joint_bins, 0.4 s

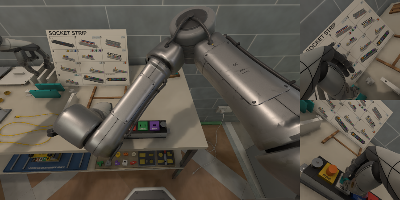R joints 103 8 -95 127 58 -98 142, 403 169 923, 6 -1 -100, 100 1 6, 1, tips 17 40 134, 26 58 135, 7 57 134, -11 47 60. L joints 77 100 -76 116 93 -47 17, 599 447 1053, 0 0 -100, -94 35 0, 33, tips 15 -26 134, 26 -76 135, 7 -75 135, -11 -43 71. Torso joints 674. Base. Camera 131 0 1371, 66 -2 -75, -3 -100 0

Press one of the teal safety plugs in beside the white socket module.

126 127 126 126 126 129 128 1 128 128 128 128 128 128 128 128 128 128 128 128 128 127 128 127 129 128 127 81 128 128 128 128 128 128 128 128 128 128 128 128 128 128 128 128
